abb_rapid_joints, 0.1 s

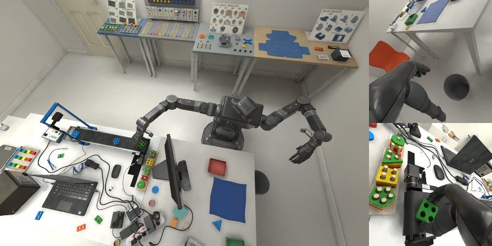R joints -22 96 53 67 86 -65 5, 520 -692 90, 0 0 -100, 91 -41 0, 47, tips 15 16 124, 24 78 125, 6 78 125, -10 40 60, -21 40 54. L joints 105 140 -74 127 124 -69 -39, 247 471 74, 1 0 -100, -91 42 0, 96, tips 15 12 123, 21 -106 124, 4 -106 125, -13 -107 122, -28 -104 102. Torso joints 84. Base. Camera 768 -208 1163, -44 -17 -88, -30 95 -3
T_ROB_R: MoveAbsJ [-21.7,95.6,53.1,67.1,85.8,-65.5,5.4], vmax, fine, tool0;
T_ROB_R: g_MoveTo 47.5;
T_ROB_R: Set_thumb [14.8,15.6,124.3];
T_ROB_R: Set_index [24.0,77.9,125.3];
T_ROB_R: Set_middle [6.2,78.3,124.8];
T_ROB_R: Set_ring [-9.7,40.1,59.5];
T_ROB_R: Set_little [-21.2,39.8,54.0];
T_ROB_L: MoveAbsJ [105.2,139.7,-73.7,126.7,123.5,-68.8,-39.4], vmax, fine, tool0;
T_ROB_L: g_MoveTo 96.0;
T_ROB_L: Set_thumb [15.0,12.0,123.1];
T_ROB_L: Set_index [21.1,-105.7,124.2];
T_ROB_L: Set_middle [4.0,-106.2,125.3];
T_ROB_L: Set_ring [-12.5,-106.9,121.5];
T_ROB_L: Set_little [-28.1,-104.4,102.2];
Set_torso [84.1];
Set_base [0.0,0.0,0.0];

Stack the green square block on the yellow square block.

T_ROB_R: MoveAbsJ [-21.3,95.7,53.3,67.0,85.7,-66.1,5.4], vmax, fine, tool0;
T_ROB_R: g_MoveTo 32.9;
T_ROB_R: Set_thumb [15.9,31.8,121.6];
T_ROB_R: Set_index [23.3,68.8,123.9];
T_ROB_R: Set_middle [6.0,70.2,123.0];
T_ROB_R: Set_ring [-9.7,40.2,58.3];
T_ROB_R: Set_little [-20.9,39.9,53.1];
Set_base [-0.1,0.1,0.0];
